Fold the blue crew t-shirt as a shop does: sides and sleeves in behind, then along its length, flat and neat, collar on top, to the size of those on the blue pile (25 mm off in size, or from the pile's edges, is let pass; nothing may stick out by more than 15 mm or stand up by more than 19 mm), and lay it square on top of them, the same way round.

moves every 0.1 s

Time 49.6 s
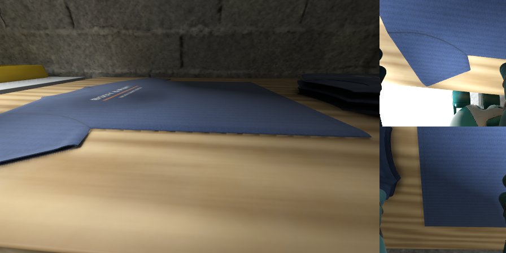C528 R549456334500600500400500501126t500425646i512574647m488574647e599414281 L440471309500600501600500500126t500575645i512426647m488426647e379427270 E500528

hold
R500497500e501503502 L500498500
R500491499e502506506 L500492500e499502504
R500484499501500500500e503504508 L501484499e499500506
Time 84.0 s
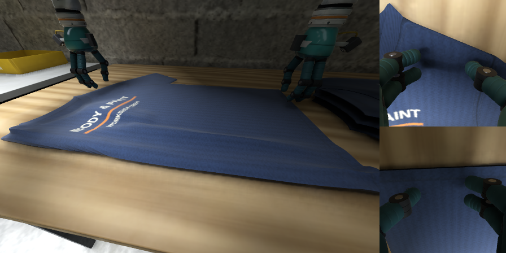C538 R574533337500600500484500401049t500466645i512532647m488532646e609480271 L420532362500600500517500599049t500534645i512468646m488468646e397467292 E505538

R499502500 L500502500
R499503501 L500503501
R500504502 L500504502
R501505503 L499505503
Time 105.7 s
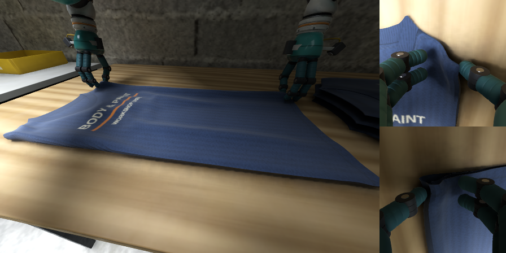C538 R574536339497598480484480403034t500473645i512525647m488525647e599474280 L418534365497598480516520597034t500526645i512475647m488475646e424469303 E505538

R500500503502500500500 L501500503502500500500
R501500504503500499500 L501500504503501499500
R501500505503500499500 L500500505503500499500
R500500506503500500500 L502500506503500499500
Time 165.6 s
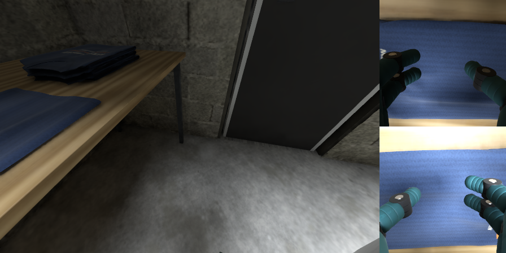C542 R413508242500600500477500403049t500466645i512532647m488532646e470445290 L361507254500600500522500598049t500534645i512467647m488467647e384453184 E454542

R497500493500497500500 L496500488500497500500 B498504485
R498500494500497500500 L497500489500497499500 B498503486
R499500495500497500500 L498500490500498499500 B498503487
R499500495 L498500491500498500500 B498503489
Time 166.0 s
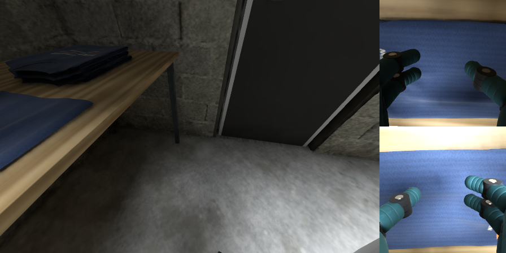C542 R412509240500600500481500402049t500466645i512532647m488532646e470446287 L360507250500600500519500598049t500534645i512467647m488467647e384453180 E454542

R498500495500498501500 L498500491500498500500 B498503490
R498500496500498501500 L497500492500498500500 B498502491
R499500497500498500500 L498500494500498500500 B499502492
R500500497 L499500495 B499502494
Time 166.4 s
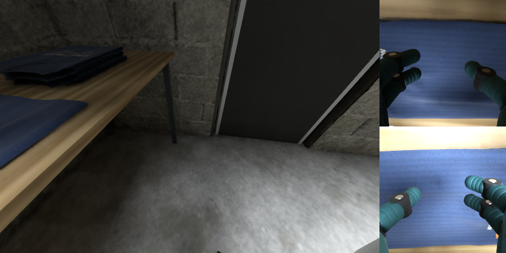C542 R412509238500600500484500401049t500466645i512532647m488532646e469446285 L359507246500600500516500599049t500534645i512467647m488467647e384452176 E454542

R499500497 L499500496 B499501495
R499500498500499500500 L499500497500499500500 B499501496
R500499499 L500500498
B500500499
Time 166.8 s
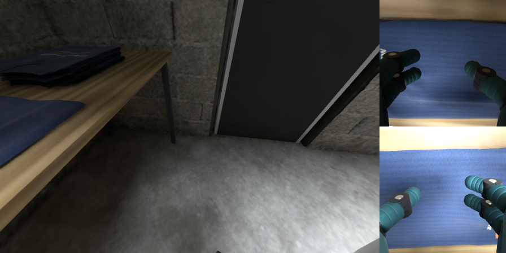C542 R411508237500600500485500401049t500466645i512532647m488532646e469446284 L359507245500600500515500599049t500534645i512467647m488467647e384452175 E454542

hold
hold
hold
E501500
E511498
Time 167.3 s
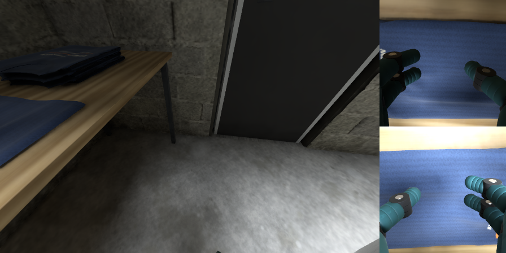C542 R411508237500600500485500401049t500466645i512532647m488532646e469446284 L359507245500600500515500599049t500534645i512467647m488467647e384452176 E454542

E531495
L500500500 E560490
E591486
E619482
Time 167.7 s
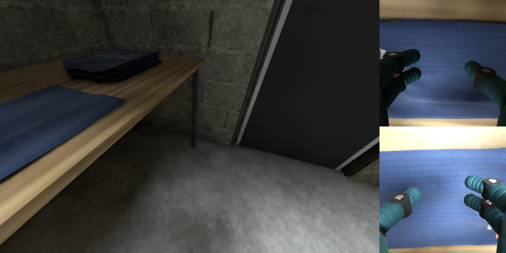C539 R417509260500600500459500409049t500466645i512532647m488532646e485447290 L369508282500600500541500591049t500534645i512467647m488467647e374453208 E470540

E640479
E654476
E661475
E659475
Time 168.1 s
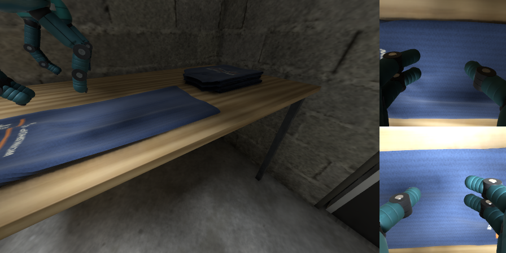C533 R454512303500600500411500454049t500466645i512532647m488532646e526449284 L430511350500600500589500546049t500534645i512467647m488467647e388455288 E508534

E648477
E629480
E603484
E572489
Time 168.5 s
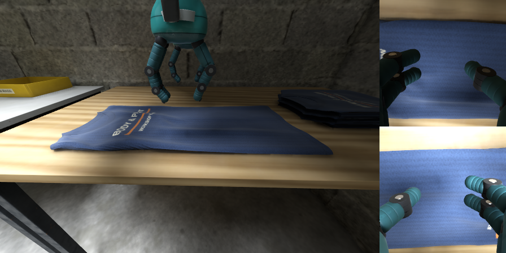C529 R500514314500600500400500507049t500466645i512532647m488532646e552451261 L504513367500600500600500494049t500534645i512467647m488467647e436457337 E539529

E541494
hold
hold
hold
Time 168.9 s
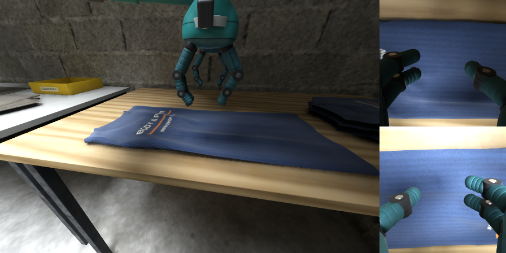C528 R509514314500600500401500517049t500466645i512532647m488532646e555451255 L518513366500600500599500484049t500534645i512467647m488467647e447458342 E545528

hold
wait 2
R500502500 L500502500
R500505500 L500505500
R500509500 L501510500
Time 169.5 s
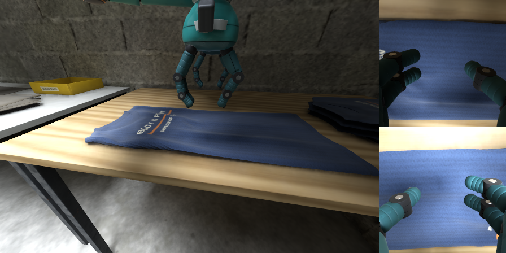C528 R509515314500600500401500517049t500466645i512532647m488532646e555452255 L518514366500600500599500484049t500534645i512467647m488467647e447458342 E545528

R501513500 L501513500
R501517500 L501516500
R501519501 L501518499
R502520501500500501500 L501521499
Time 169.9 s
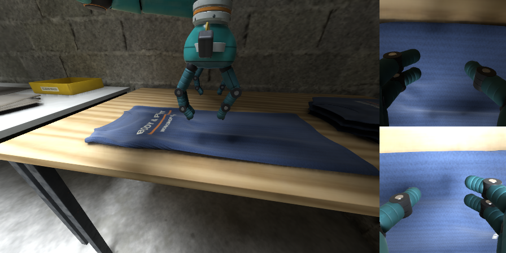C528 R509523314500600500401500517049t500466645i512532647m488532646e555456256 L518522366500600500599500484049t500534645i512467647m488467647e448461342 E545528

R502521500 L501522500500501501500
R501522500 L502523500
R501523500 L502522499
R501521501 L501521499
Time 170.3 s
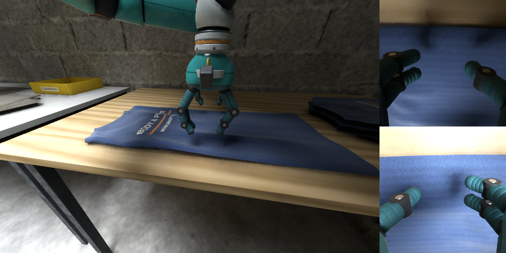C528 R510532314499600500401499517049t500466645i512532647m488532646e555462256 L519530366499600500599501483049t500534645i512467647m488467647e449465342 E545528

R501519501e499508500 L501519500
R501517500500501500500e500506499 L501516500
R501514500 L501514500
R501510500 L501510500
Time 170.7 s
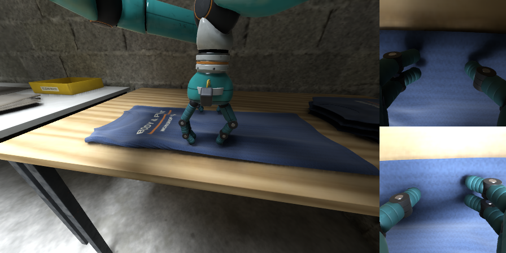C528 R511539314499600500402499517049t500466645i512532647m488532646e555466256 L520538366499600500599501483049t500534645i512467647m488467647e450469342 E545528

R500507500501500501500 L501507499
hold
R500501500500500500500 L500501500
R500500500
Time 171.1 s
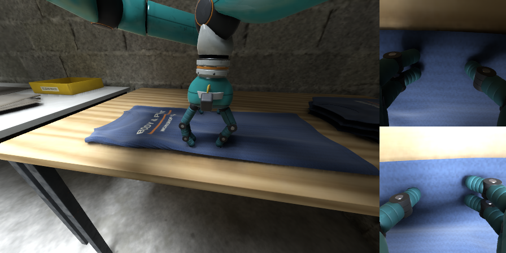C528 R511541314499600500402499517049t500466645i512532647m488532646e555467256 L520539366500600500599500483049t500534645i512467647m488467647e451470342 E545528

hold
hold
R500501500 L500501500
L500502500
R500503500 L500503500
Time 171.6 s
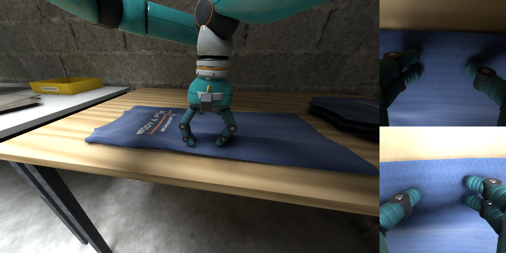C528 R511541314499600500402499517049t500466645i512532647m488532646e555467256 L520540366500600500599500483049t500534645i512467647m488467647e451470342 E545528

R500504500 L500503500
R500504500 L500503500
L500503500
R500502500
L499502500500500501500
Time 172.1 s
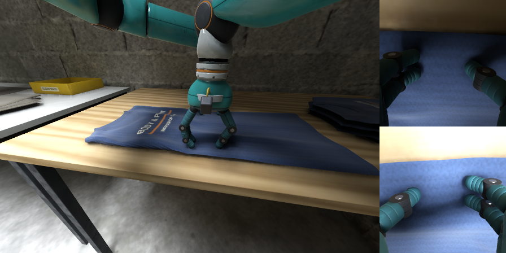C528 R511542314499600500402499517049t500466645i512532647m488532646e555468256 L520541366500600500599500483049t500533645i512467646m488467646e451470342 E545528

Rm500501500
L500502500500500500500
Rt500504500i500496500m500496500 Lt500496500i500504500m500504500
R500503500t500505500i500495500 Li500505500m500505500
L499503500t500495500
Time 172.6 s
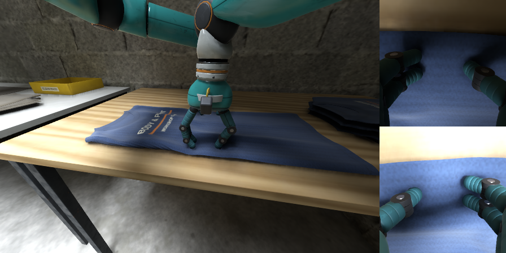C528 R511542314499600500402499517044t500468645i512530647m488530646e555468256 L520541366499600500599501483044t500531645i512470646m488470646e451470342 E545528

Rt500505500i500495500m500496500 Lt500495500i500505500m500505500
R500504500t500505500i500495500m500496500 Li500505500m500505500
Ri500495500m500496500 L500504500t500495500
Rt500505500i500495500m500496500 Lt500495500i500505500m500505500
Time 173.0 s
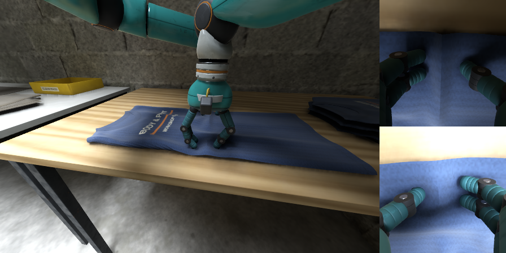C528 R511542314499600501402499517037t500472645i512526647m488526646e555468256 L520541366499600500599501483036t500527645i512474646m488474646e451470342 E545528

Ri500495500m500496500 Li500505500m500505500
Rt500505500i500495500m500496500 Lt500495500
Rt500505500i500495500m500496500 Li500504500m500505500
Ri500495500m500496500 Lt500496500i500504500
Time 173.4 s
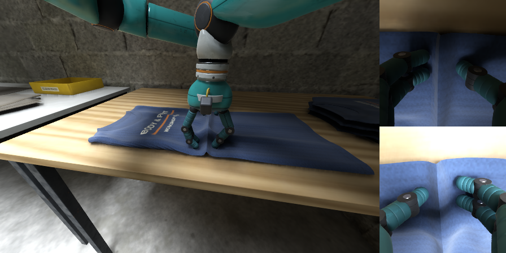C528 R511542314499600501402499517029t500476645i512522647m488522646e555468256 L520541366499600500599501483028t500523645i512478646m488478646e451471342 E545528

R500505500t500504500i500495500m500496500 Lt500496500i500504500m500504500
Rt500504500i500495500m500496500 Lt500496500i500504500m500504500
Rt500504500i500495500m500496500 L499505501t500496500i500504500m500504500
Rt500504500i500495500 Lt500496500i500504500m500504500
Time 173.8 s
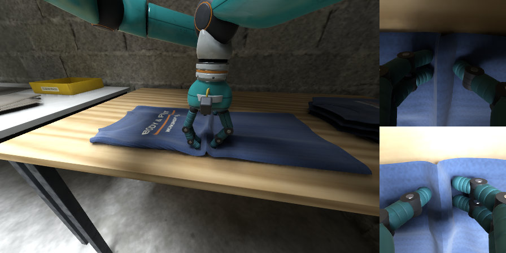C528 R511542314499600501402499517021t500479645i512517647m488518646e555468256 L520541366499600500599501483020t500519645i512482646m488482646e451471342 E545528

Rt500504500i500495500m500496500 Lt500496500i500504500m500504500
Rt500504500i500495500 Lt500496500i500504500m500504500
Rt500504500i500495500m500496500 Lt500495500i500504500m500504500
Rt500499500i500495500m500496500 Li500504500m500504500
Rt500499500i500494499 Lt500495500i500504500m500504500
Rm500496500 L499505500t500500499i500505500m500505500
Ri500494499m500496500 Lt500501500m500505500
Rt500499500i500495500m500496500 Li500505500m500505500
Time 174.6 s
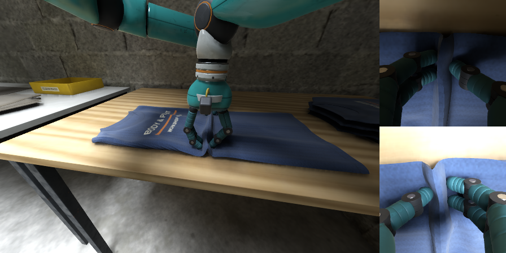C528 R510542314499600501402498517015t500480645i512512647m488513646e555468256 L520541366500600500599501483012t500516645i512487647m488487647e451470342 E545528

Ri500495500m500496500 Li500505500m500505500
Ri500495500m500495500 Li500505500m500505500
Rt500499501i500494500 Li500506500m500506500
Ri500499500m500495500 Li500506500m500506500
Rm500495500 Li500506500m500506500
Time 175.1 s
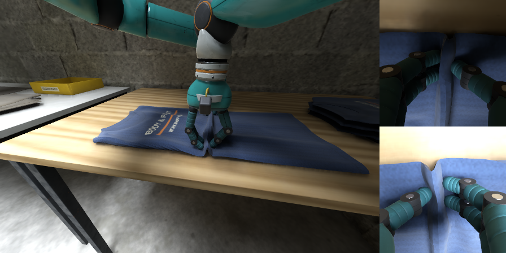C528 R510542315498600501402498517012t500479645i512508647m488509647e555468256 L520540366499600500599501483009t500518646i512491647m488492647e451470342 E545528

Rm500494500 Li500507499m500501499
Rm500494499 Lt500492497i500506497m500506497
Rt500506498i500495498m500495497 Lt500483493i500513494m500513494
Rt500515495i500487495m500489494 Lt500475488i500518490m500519491
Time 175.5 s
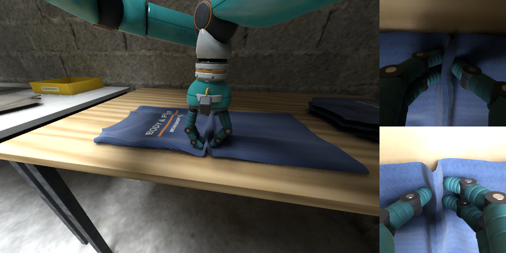C528 R510542315498600501402498517011t500479645i512508647m488506647e555468256 L520540366499600500599501483007t500518646i512494647m488494647e451470342 E545528

Rt500523490i500481491m500483491 Lt500474488i500519490m500519490
Rt500523490i500482491m500482491 Lt500475488
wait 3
R501503500 L500504500
R501502500 L500502500
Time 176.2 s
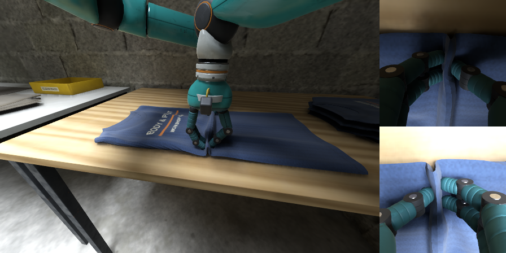C528 R511542314499600501402499517005t500483644i512504645m488505646e555468256 L520540366499600500599501483004t500516645i512495646m488496646e451470342 E545528

R501500500 L500501500
R500499500 L500500500
R500500500 L500500500
L500500500
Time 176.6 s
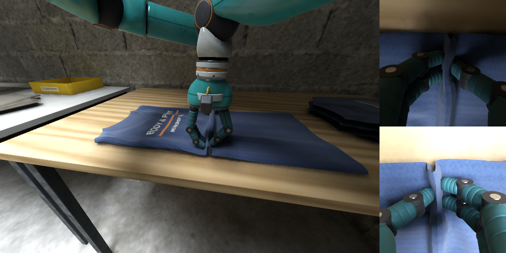C528 R511541314499600500402499517005t500483644i512504645m488504646e555467256 L520540366499600500599501483004t500516645i512495646m488496646e451470342 E545528

hold
hold
R500500500 L500500500
R500498500 L499499500
R499496500 L499496500
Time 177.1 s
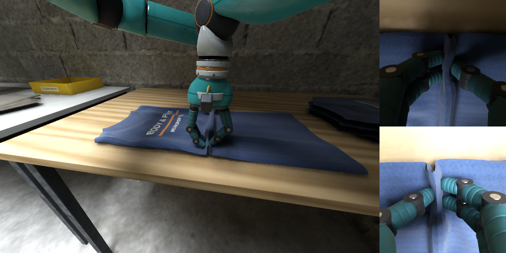C528 R511541314499600500402499517005t500483644i512504645m488504646e555467256 L519539366499600500599501483004t500516645i512495646m488496646e451470342 E545528

R498494500 L499494501
R498492500500500501500 L499492501500500499500
R498490501 L498490500
R498488501501500501500 L498488500
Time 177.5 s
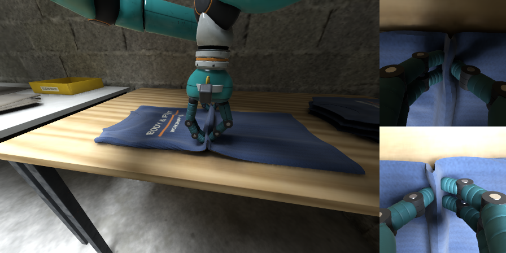C528 R510537314498600501402498517005t500483644i512504645m488504646e555466256 L519536366500600500598500483004t500516645i512495646m488496646e449468342 E545528

R497487500 L497487501
R497486500500500501500 L497487501500500499500
R498486500 L497486501
R498485500500500501500e501489500 L497485501500500499500
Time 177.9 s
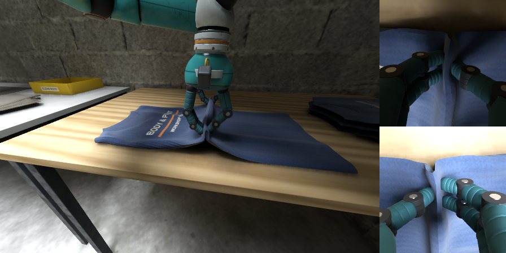C528 R509531314497600501402496517004t500483644i512504645m488505646e556462256 L518529366501600501598499483004t500516645i512495646m488496646e447465342 E545528

R497485500 L497485501
R497485500501500501500 L497485500500500499500
R497485500 L497485500
R497486500500500501500 L498486501
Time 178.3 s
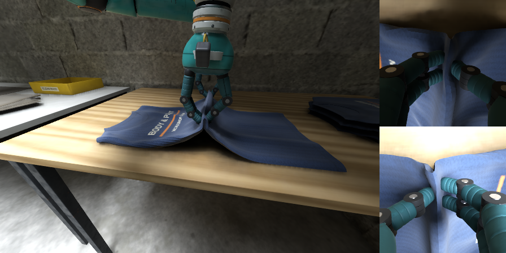C528 R507524315495600502402495517004t500483644i512504645m488505646e557458255 L516522366502600501598498483004t500516645i512495646m488496646e445462342 E545528

R497487500500500501500 L498487501500500499500
R498488501500500501500 L497488501
R498489500500500501500 L497489501
R498491500 L498491500
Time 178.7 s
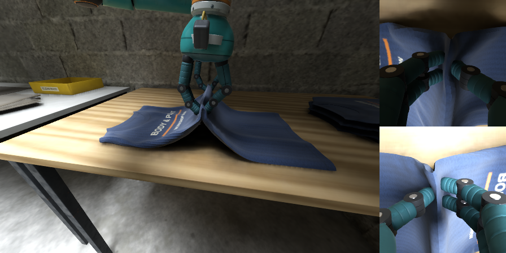C528 R506519315494600502402494517004t500483644i512504645m488505646e557456255 L515518367503600501598497483004t500516645i512495646m488496646e443460342 E545528

R499493500 L499492500
R499495500 L499495501
R500497500 L500497501500500499500
hold
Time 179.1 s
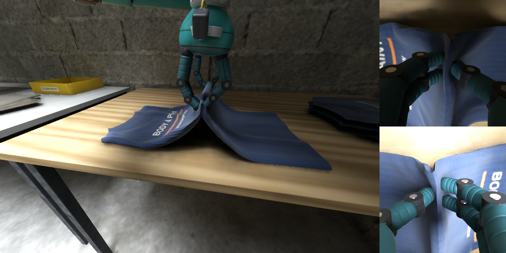C528 R506517315494600502402494517004t500483644i512504645m488505646e556455255 L515515367504600501598496482004t500516645i512495646m488496646e443459342 E545528

hold
R500500500 L499500500
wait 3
R499499500
R499499500501500501500 L500499500
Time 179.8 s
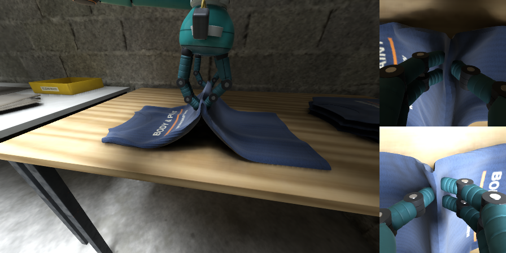C528 R506516315494600502402494517004t500483644i512504645m488505646e556454255 L515515367504600501598496483004t500516645i512495646m488496646e442459342 E545528

R499498500 L499498500
R499497500 L499496500
R498495500 L498495500501500500500
R498494500501500501500 L498494501501500499500
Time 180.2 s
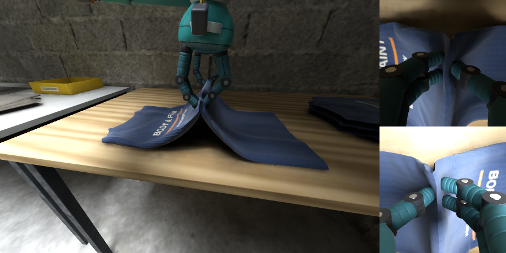C528 R505515315493600503402493517004t500483644i512504645m488505646e556454255 L514513367504600502598496482004t500516645i512495646m488496646e442458342 E545528

R497493500 L498493501
R497492500501500501500 L497492500
R497491501501500501500 L496491500501500499500
R497490501501500501500 L496490501
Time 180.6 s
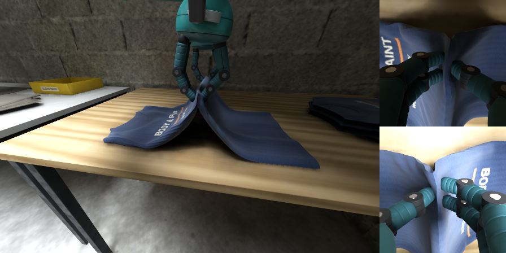C528 R504512315491599505402491517004t500483644i512504645m488505646e557452255 L513510367505600503598495482004t500516645i512495646m488496646e440456341 E545528

R496489500501500502500e500492499 L497490501501499499500
R496489500501500502500 L497489501
R496488500502500502500 L496487501501500499500
R495487501502500502500 L495488501501500499500
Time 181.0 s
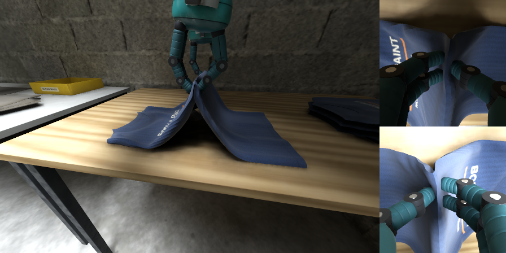C528 R502507315489599507402488517004t500483644i512504645m488505646e557450254 L511506367507600504598494483004t500516645i512495646m488496646e438454341 E545528

R495486501502501502500 L494486501501500498500
R495486500 L494486501
R495485500501500502500 L495485501501500499500
R495485501502500502500 L495485501502500499500
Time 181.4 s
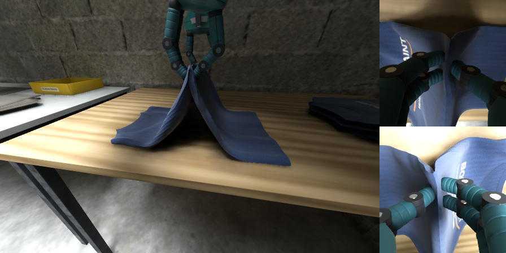C528 R500501316486599510403485517004t500483644i512504645m488505646e557447254 L509500368509599506598492483004t500516645i512495646m488496646e435452340 E545528

R495484501502500502500 L495484501502500498500
R494483501502500502500 L494483501
R494483501502500503500 L494483501500500499500
R495483500502501503500 L494483501501500499500
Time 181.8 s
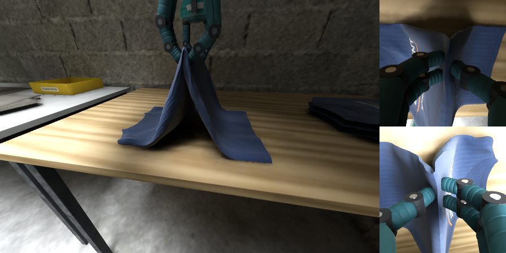C528 R498495316484598512403482517004t500483644i512504646m488505647e557444254 L507493368511599507598491483004t500516645i512495646m488496646e432449339 E545528

R495483500502501503500 L495483501501500498500
R495483501e498489498 L495483501501499498500
R494482501501500503500 L494482501501499498500e494491497
R494482501502500503500 L494482501e494489497
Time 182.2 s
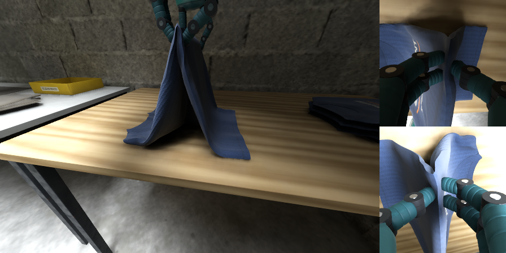C528 R495486317479597515404477517004t500483644i512504646m488505647e556440253 L504485369513599509598488483004t500516645i512495646m488496646e429446338 E545528

R495482501502500503500 L494482501501500499500e495492497
R495483500501501503500m500481490 L494483501501500499500
R494482501502501503500 L494482501501500498500
R494483501502500502500 L494482501501500498500
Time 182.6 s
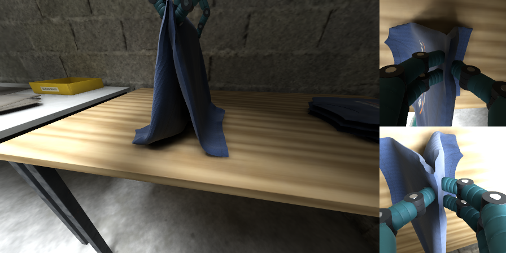C528 R493479317476595517405473517004t500483644i512505646m488505647e556437252 L502478369515598510598487483004t500516645i512495646m488496646e427443337 E545528

R495483500502500502500 L495482501
R495483500502500503500 L495482501501499499500
R496483501 L495483501501499498500
R495483501501501502500 L495483502501500498500
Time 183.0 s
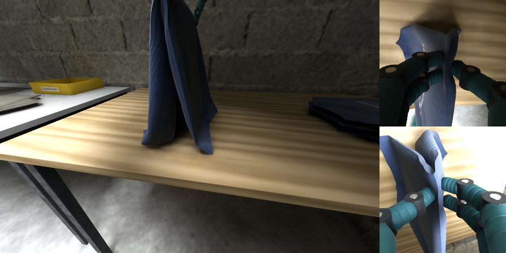C528 R490471317472594520406469516004t500483644i512505646m488505647e555435252 L499469369518598512597485484004t500516645i512495646m488496646e426441336 E545528

R494484501502501503500 L495483501501500499500
R495485500502500503500 L495484501501500499500
R496484500502500502500 L496485501501500499500
R496485500501501502500 L496485501501500498500
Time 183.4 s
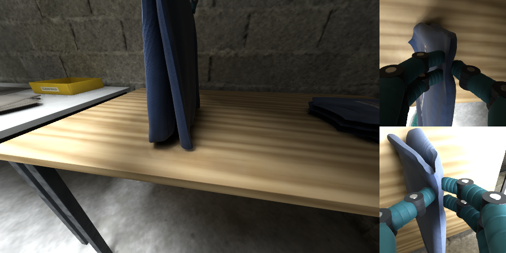C528 R488464318469592523408465516004t500484644i512505646m488505647e554432251 L497462370519597514597483483004t500516645i512495646m488496646e425440335 E545528

R496486500501501502500 L495485501
R496487501501500502500 L495486500501499499500
R496487501501500502500 L497487500
R497487500502500502500 L497488501501500499500
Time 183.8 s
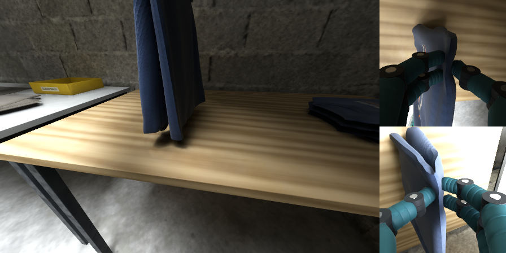C528 R486458318467591524409462516004t500484644i512505646m488505647e552430251 L495456370521597515597481484004t500516645i512495646m488496646e425438334 E545528

R497488500502500502500e500492497 L497489501501500499500
R497490500 L497489500501500499500
R498491500501500501500 L497490500501500499500
R498491500501500502500 L497491501
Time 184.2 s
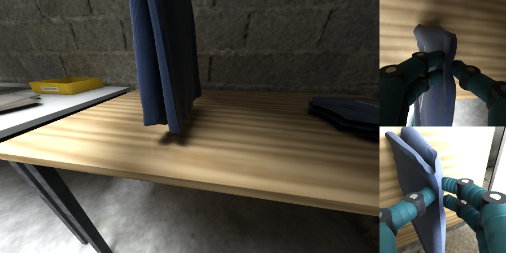C528 R485453318465590526410460515004t500484644i512505646m488505647e551427250 L494451370523596516597480483004t500516645i512495646m488496646e425437334 E545528

R498492501 L498492501
R498493501501501501500 L499493501500500499500
R499495500 L499494500
R499495500 L498496500
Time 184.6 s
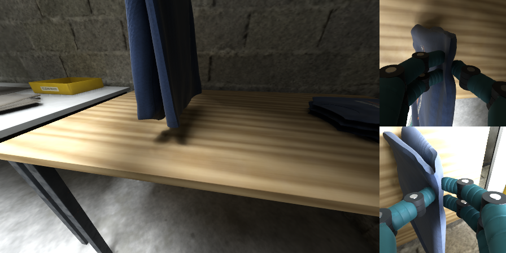C528 R484450319463589528410458516004t500484644i512505646m488505647e551426250 L493448371524596516596479483004t500516645i512495646m488496646e426436334 E545528

R499496500500500501500 L499497500501500500500
hold
L500499500
hold
